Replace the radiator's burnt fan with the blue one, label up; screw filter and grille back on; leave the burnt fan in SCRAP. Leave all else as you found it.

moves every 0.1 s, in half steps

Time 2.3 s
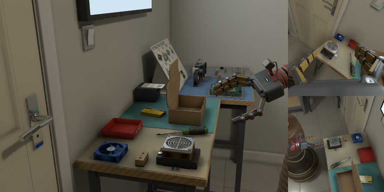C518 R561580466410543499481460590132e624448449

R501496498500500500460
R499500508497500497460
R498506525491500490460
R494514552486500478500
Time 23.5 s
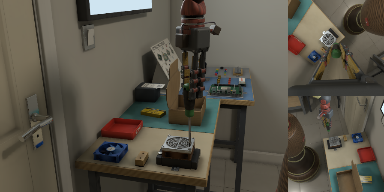C518 R534562452500600500542500409031e602426407

R504498502498614499500
R504498502500614500500
R504498500499614502500
R505498498499614502500
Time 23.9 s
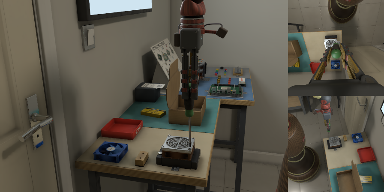C518 R534563452500600500461500408031e601426407

R504496500499612502500
R504496500500612500500
R503498499500614500500
R503498499499614502500
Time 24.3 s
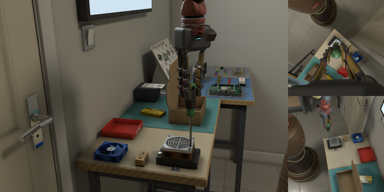C518 R535563452500600500405501467031e601426407

R504498500499614502500
R504496500499614502500
R503496499499614502500
R503496499500612500500
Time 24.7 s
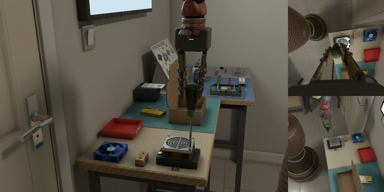C518 R535563452500600500413500549031e602426407

R503498499500612500500
R503498499499614502500
R503498499499614502500
R502496501499614502500
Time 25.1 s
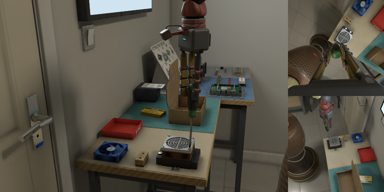C518 R535563452500600500477500597031e602426407

R500498500500606500500
R502506501500568500500
R503512499500518500500
R504508500500458500500
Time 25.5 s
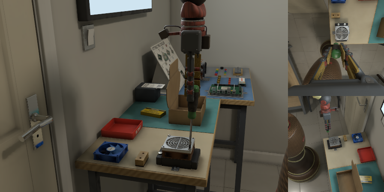C518 R535564452500600500526500597031e601427407

R504508500500410500500
R504508502500388500500
R504506502500386500500
R504506500500386500500
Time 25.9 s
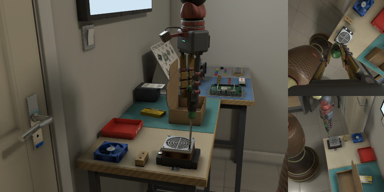C518 R534564452500600500456500590031e600427408

R506506501500384500500
R504506500500384500500
R504506500500384500500
R504506500503384499500
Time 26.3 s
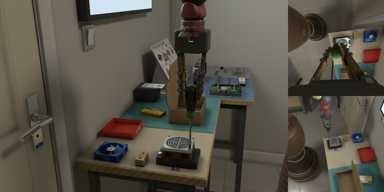C518 R535564452500600500404500527031e601427408

R504506500501384498500
R504506502501384498500
R504506502501384498500
R504506500501384498500
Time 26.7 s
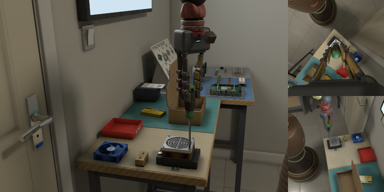C518 R534564452500600500415500447031e600427408

R504506500503384499500
R504506500503384499500
R504506502501384498500
R504506502501384498500
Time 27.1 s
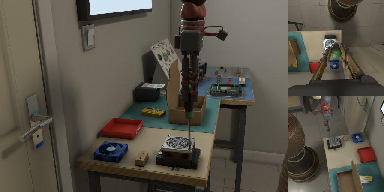C518 R534564452500600499483499401031e600427408

R504506500503386499500e489498504
R504506500503386499500
R504506500503384499500
R504506500503384499500
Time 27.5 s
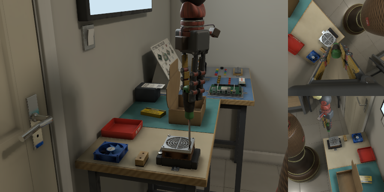C518 R534564452500600499561499421031e600426408

R504506500503384499500
R504506500503384499500
R504504500502392501500
R504494500502430501500
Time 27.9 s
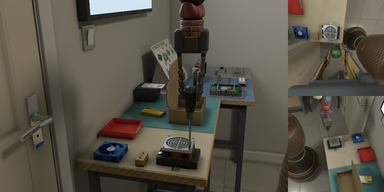C518 R534564452500600499600499490031e600427408

R504484500502480501500
R504482502502540501500
R504486502502588501500
R504492502500608500500
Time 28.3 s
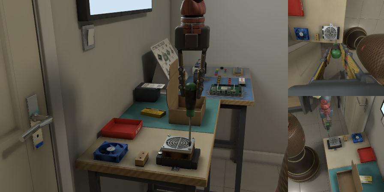C518 R534562452500600500595500470031e602426407

R502492501499612502500
R502492501499614502500
R504494502498614499500
R504494502498614499500
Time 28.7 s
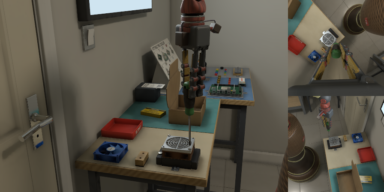C518 R534561452500600500542500409031e602426406

R504494502499614502500
R504492500499612502500
R504492500499612502500
R504494500500614500500
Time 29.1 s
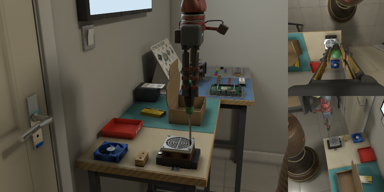C518 R535560452500600500461500408031e603426406

R504494500500614500500
R503494499500614500500
R503492499499614502500
R504492500499614502500
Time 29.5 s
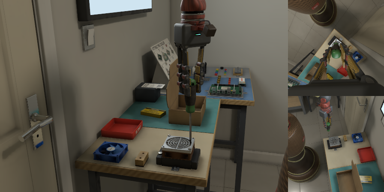C518 R535560452500600500405500468031e603426406

R504494500499612502500
R504494500499612502500
R503494499499614502500
R503492499500614500500
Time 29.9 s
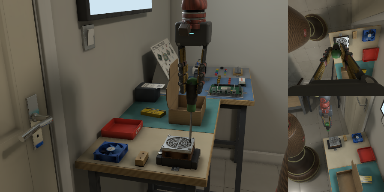C518 R535559452500600500412500548031e604425405

R503492499500614500500
R502492501499614502500
R503494499499614502500
R503494499499612502500
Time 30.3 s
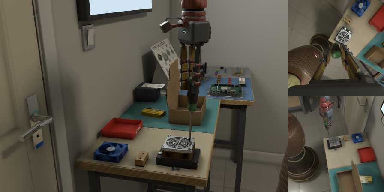C518 R535558452500600500477500597031e604425405

R503494499500606500500
R502494501500568500500
R502496501
hold
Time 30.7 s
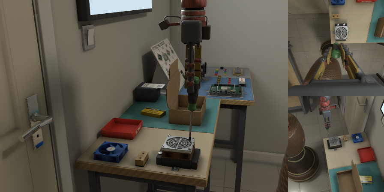C518 R535558452500600500527500596031e604425405

R504498500500500500500
hold
hold
R504514502
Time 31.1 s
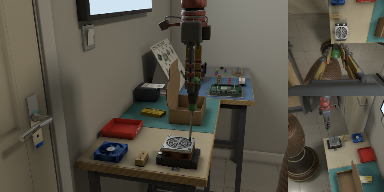C518 R535558452500600500528500596031e604425405

R504532500
R504536500
R502524501499494502500
R504510500500454500500
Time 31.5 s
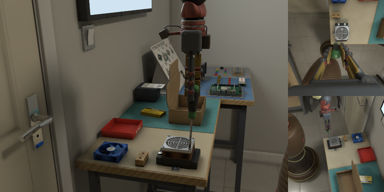C518 R535564452500600500522500597031e601427407

R504506500500412500500
R504506500500390500500
R504504502500386500500
R504504502500386500500
